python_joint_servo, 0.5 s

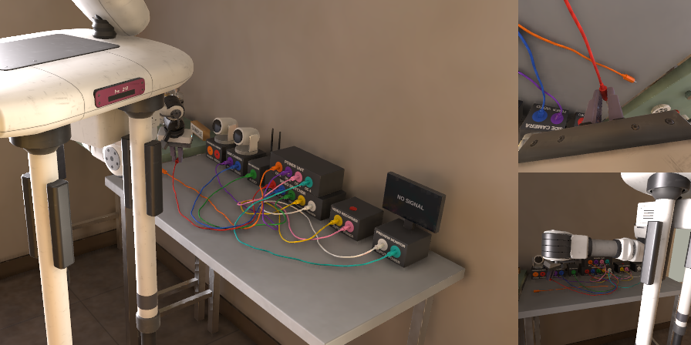R joints -80 94 96 111 -73 -71 -60, 735 232 930, 33 16 -93, -42 91 1, 12. Torso joints 680. Base. Camera -817 -965 1729, 80 45 -40, 51 -86 6
arm.servo_j([-1.396, 1.646, 1.682, 1.936, -1.277, -1.246, -1.045])
arm.gripper.move(0.012)
torso.move(0.680)
base.move(0.000, 0.000, 0.000)

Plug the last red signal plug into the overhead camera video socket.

arm.servo_j([-1.200, 1.566, 1.630, 1.508, -1.487, -1.146, -0.227])
arm.gripper.move(0.000)
